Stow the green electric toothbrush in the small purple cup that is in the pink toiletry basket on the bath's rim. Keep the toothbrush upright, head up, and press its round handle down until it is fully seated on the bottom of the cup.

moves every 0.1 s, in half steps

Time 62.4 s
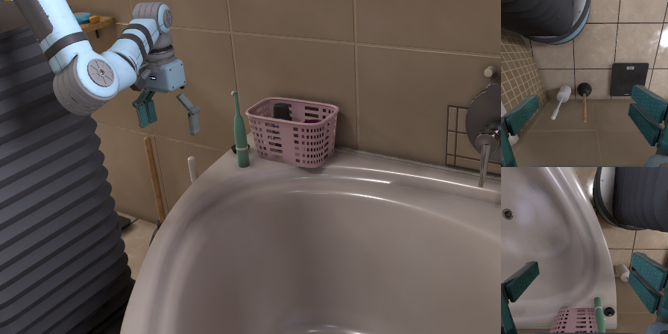C527 R444627552500600500419500559120e422581497 L355627651500600500419500559120e322588605

R500500500500500500460
R509510525506500495460
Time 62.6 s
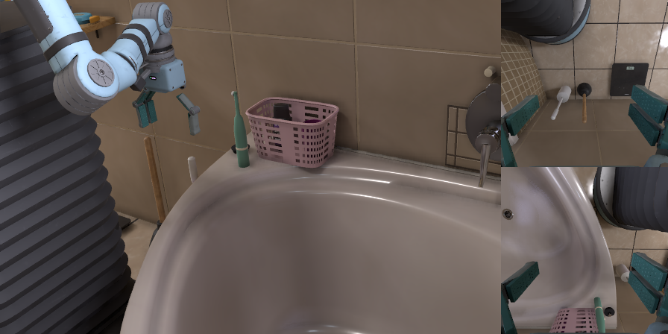C527 R444627552500600500419500559118e422581497 L355627651500600500419500559120e322588605

R522526560518502486460
R531538585526504480460
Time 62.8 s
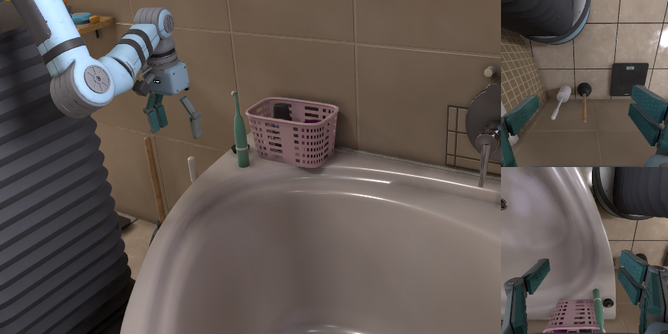C527 R447631560506600508420500559087e419583501 L355627651500600500419500559120e322588605

R535540593530504475471
R535538593531504473500
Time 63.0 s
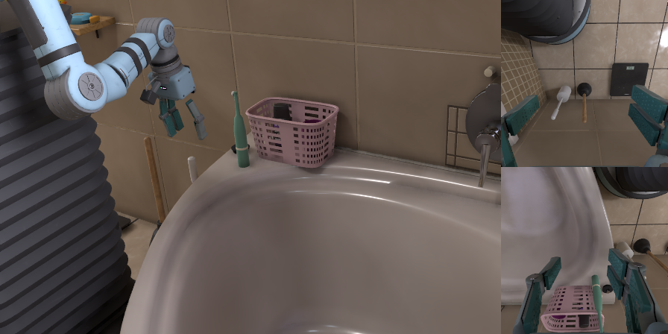C527 R450635568512598516420500560068e414587507 L355627651500600500419500559120e322588605

R533538591531504473500
R536538594531504473500
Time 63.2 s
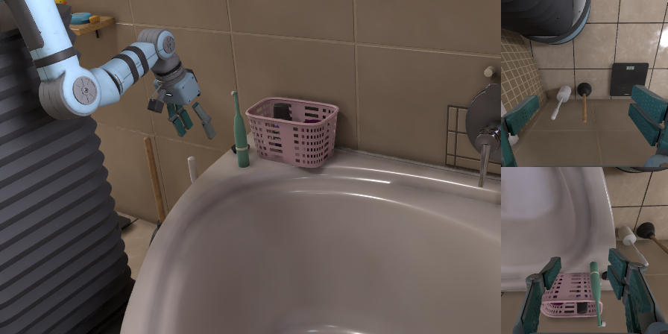C527 R454640580522593528422500562068e409589513 L355627651500600500419500559120e322588605

R535538593531504473500
R533538594531504473500
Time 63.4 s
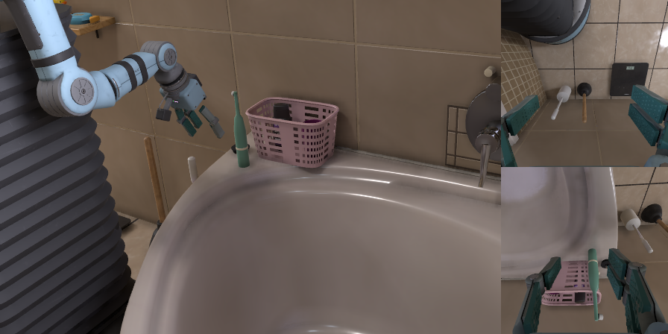C527 R458645591531588537423501563068e406591519 L355627651500600500419500559120e322588605

R535536593531504473500
R532534586530504475500
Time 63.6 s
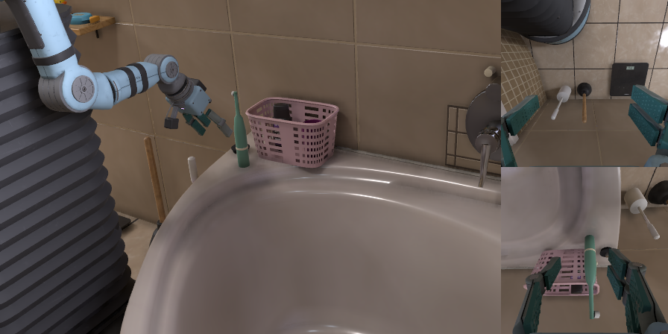C527 R461648598537582543423501564068e404591526 L355627651500600500419500559120e322588605

R526528574527504478500
R516518551519502485500
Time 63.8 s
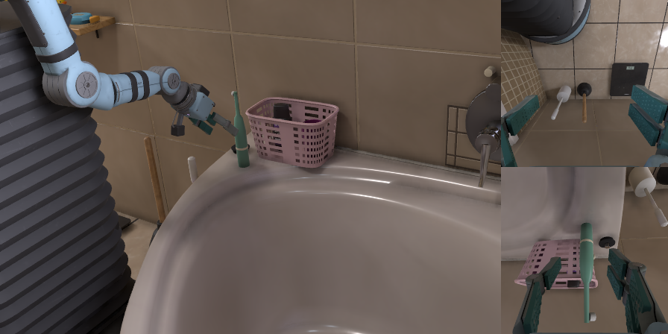C527 R465652608545573551425500566068e404591532 L355627651500600500419500559120e322588605

R504506524511500493500
hold
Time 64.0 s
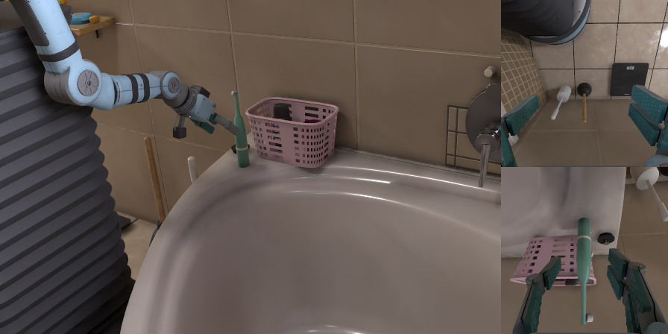C527 R465653610546571553425500566068e405591534 L355627651500600500419500559120e322588605

hold
hold
hold
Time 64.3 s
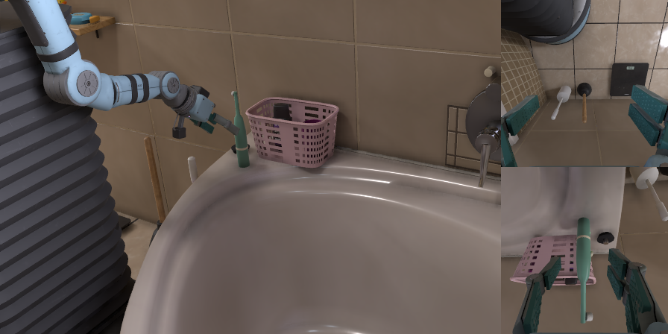C527 R465653610546571553425500566068e404591534 L355627651500600500419500559120e322588605

L500504500
R500498500e498512496 L500510500e500510500
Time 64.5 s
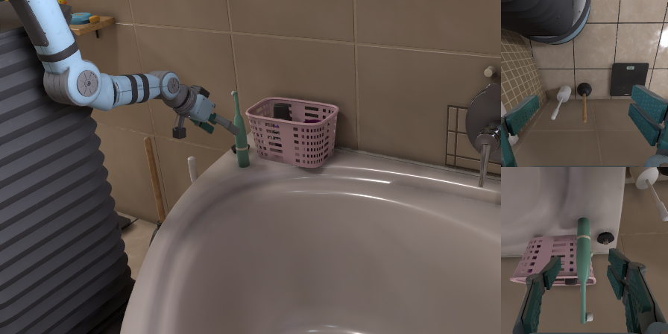C527 R465653610546571553425500566068e404591534 L355627651500600500419500559120e322588605

Re496520495 L498514499e500518500
Re495524494 L498518499e500522500
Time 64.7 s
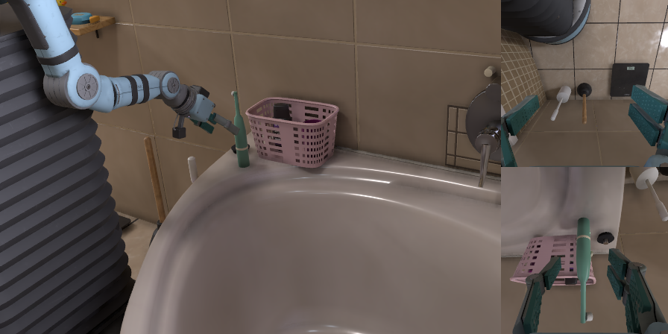C527 R465653610546571553425500566068e404593533 L355629651500600500419500559120e322590605

Re496524495 L500522500e500524500
Re496530492 L500528500e500528500
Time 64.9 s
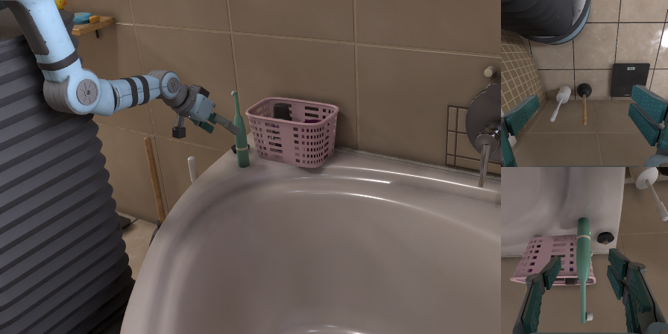C527 R465652610546571553425500566068e404595532 L355631651500600500419500559120e322593605

Re496534492 L500532500e500532500
Re498536493 L500534500e502536501
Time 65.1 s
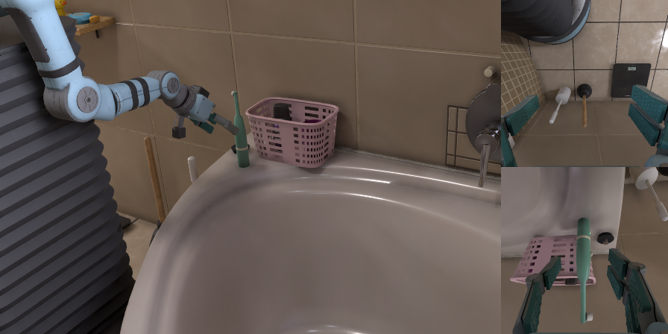C527 R465653610546571553425500566068e403599532 L355635651500600500419500559120e322596605

R502498501e498538493 L500536500e502538501
Re498542496 L500538500e500540500
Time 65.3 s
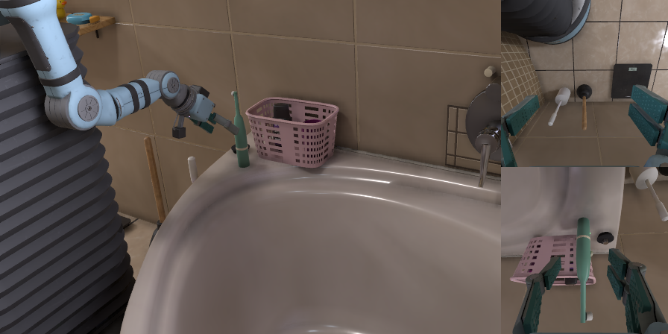C527 R465652610546571553424500566068e403603531 L355639651500600500419500559120e322600605

Re498542496 L500540500e500542500
Re500542497 L500542500e500542500
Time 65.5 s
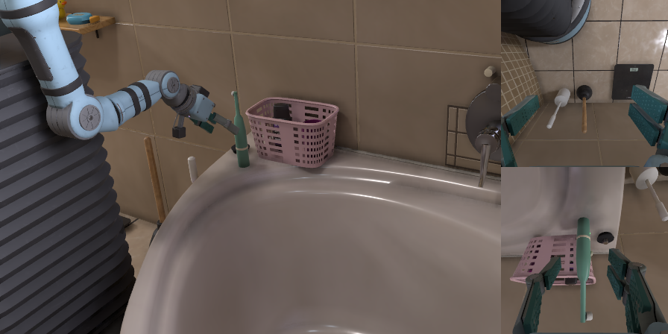C527 R465652610546571553424500566068e403607530 L355644651500600500419500559120e322605605

Re501542498 L500544500e500542500
Re503542500 L500544500e500542500
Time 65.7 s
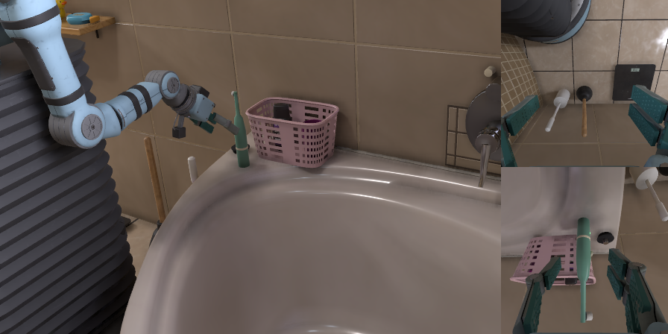C527 R465652610546571553424500566068e403612530 L355649651500600500419500559120e322609605

Re503540502 L500542500e500542500
Re503542502 L500544500e500542500
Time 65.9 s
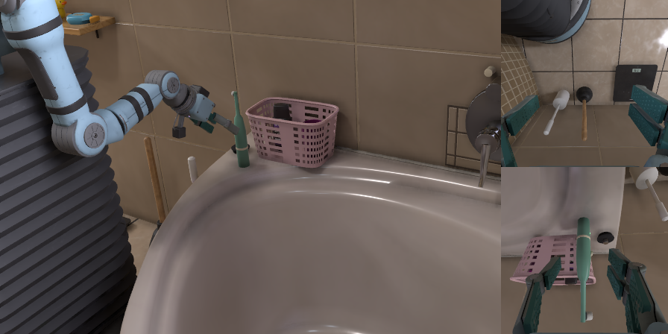C527 R465652610546571553424500566068e403617530 L355653651500600500419500559120e322614605

Re505542504 L500542500e500542500
Re506542505 L500540500e500542500
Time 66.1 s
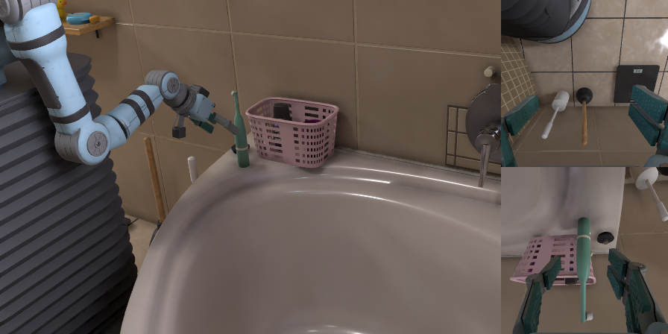C527 R465652610546571553424500566068e404621530 L355657651500600500419500559120e322618605

Re508542506 L500538500e500542500
R502500501e507540508 L500534500e502540501
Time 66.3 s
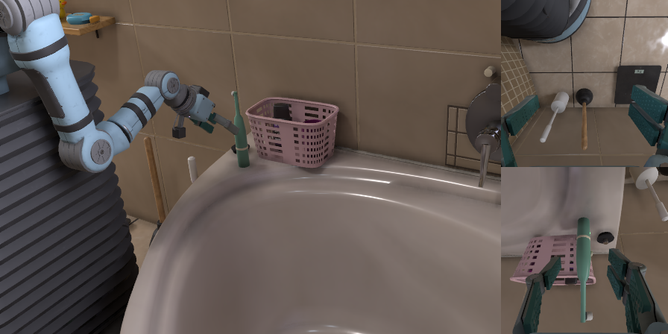C527 R465652609546571553424500566068e404626531 L355662651500600500419500559120e322623605

Re507534508 L500530500e500536500
Re507528508 L500526500e500528500
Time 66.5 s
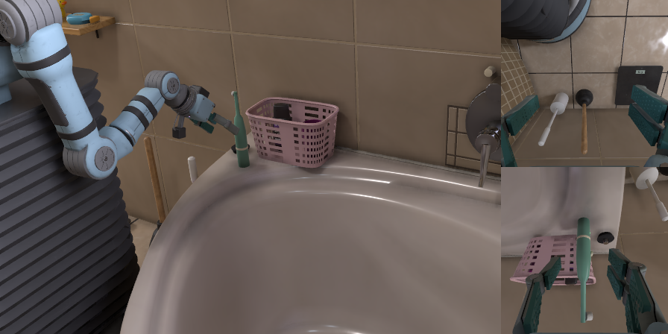C527 R465652610546571553424500566068e405630532 L355666651500600500419500559120e322627605

Re505522506 L500524500e500522500
R500502500e504518505 L500520500e500518500
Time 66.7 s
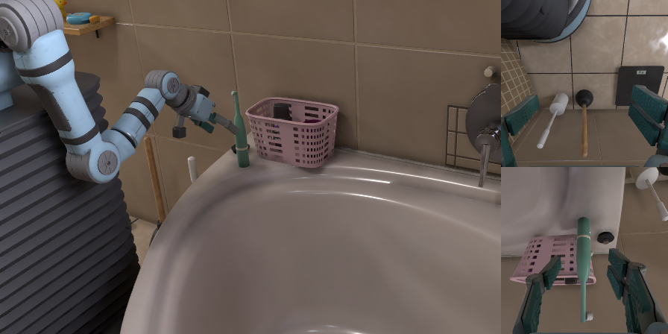C527 R465652610546571553424500566068e406632532 L355668651500600500419500559120e322630605

Re502514504 L500514500e500514500
L500508500e500510500
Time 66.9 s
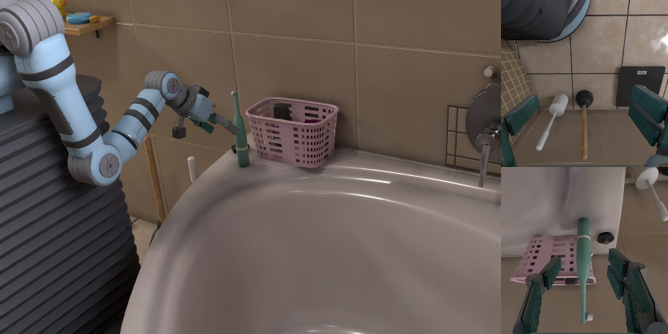C527 R465652610546571553425500566068e406634533 L355670651500600500419500559120e322631605

L500504500
hold
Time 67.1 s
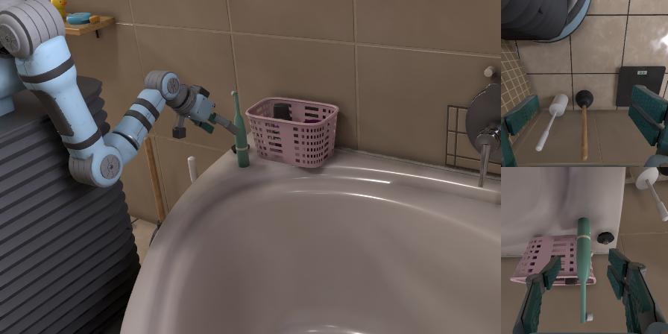C527 R465652610546571553425500566068e406634533 L355670651500600500419500559120e322632605

hold
hold
R523508526
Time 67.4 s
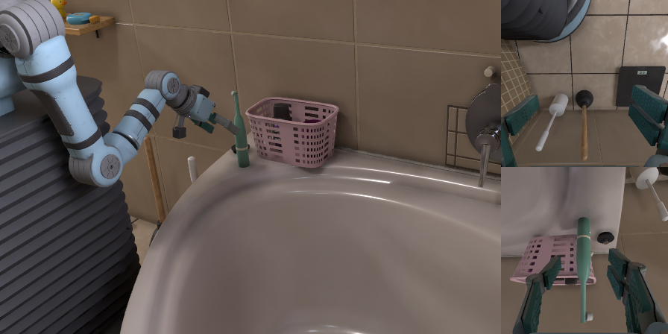C527 R465652610546571553425500566068e406634533 L355670651500600500419500559120e322632605

R546514548
R544514547 L500502500
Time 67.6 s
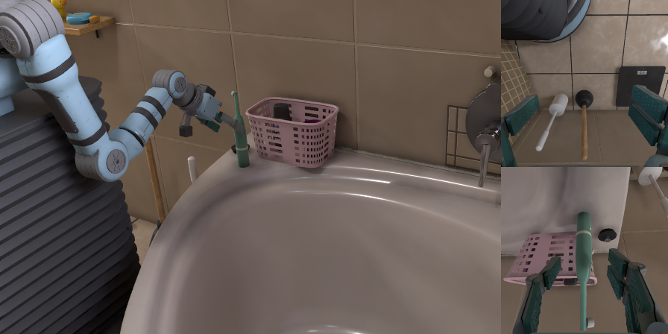C527 R470654615546571553425500566068e410633538 L355670651500600500419500559120e322632605

R530506530500500500486
R518502516
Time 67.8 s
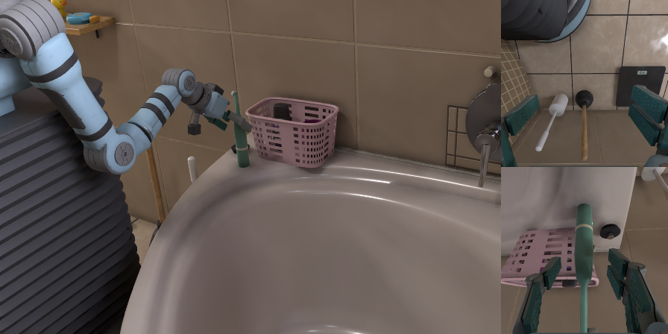C527 R473655619546571553425500566065e413631541 L355671651500600500419500559120e322632605

R508500509
hold
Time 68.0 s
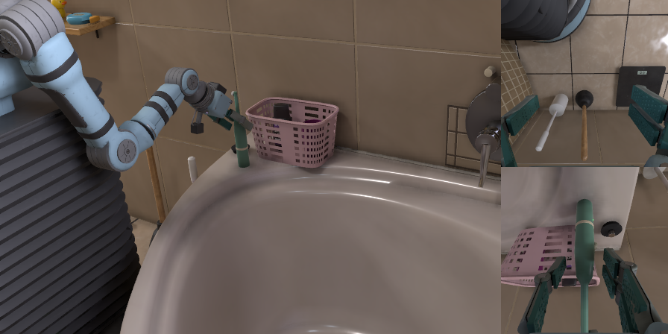C527 R474655620546571553425500566054e414631542 L355670651500600500419500559120e322632605

R500502500
R500502500500500500460
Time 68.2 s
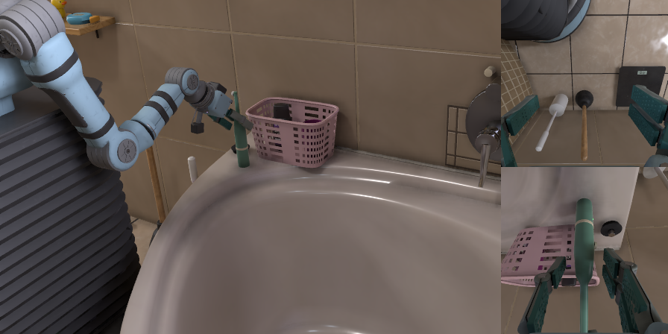C527 R474655620546571553425500566054e414631542 L355671651500600500419500559120e322632605

R500500500500500500460
R500500500500500500460
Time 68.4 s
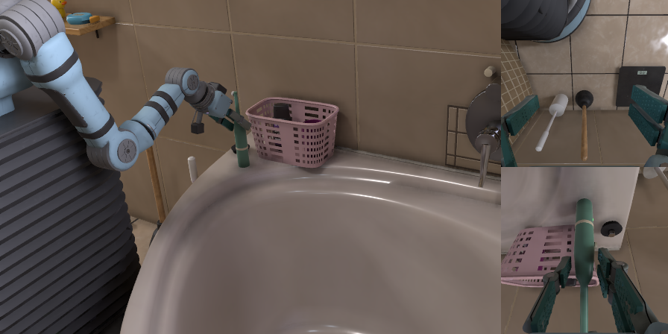C527 R474655620546571553425500566039e414631542 L355671651500600500419500559120e322632605

R500500500500500500470
hold
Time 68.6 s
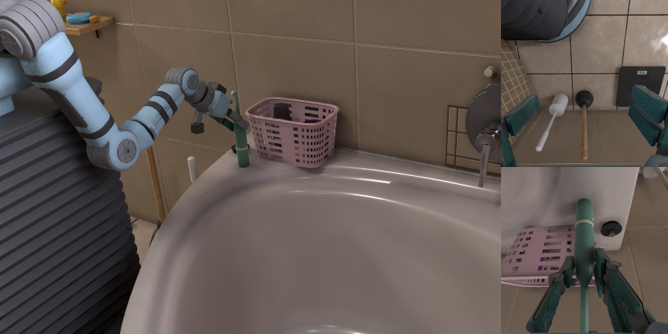C527 R474655620546571553425500566028e414631542 L355671651500600500419500559120e322632605

hold
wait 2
R500472500
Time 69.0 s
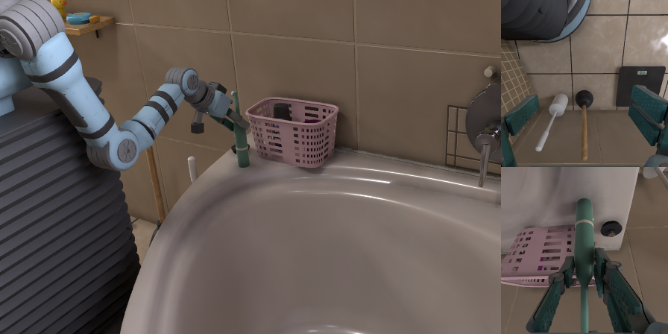C527 R474655620546571553425500566028e414631542 L355671651500600500419500559120e322632605

R500440500
R500414500
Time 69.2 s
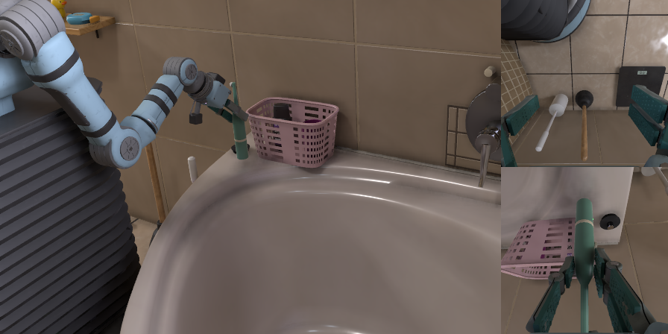C527 R474647620546571553425500566028e415630543 L355671651500600500419500559120e322632605

R502396501
R503392502
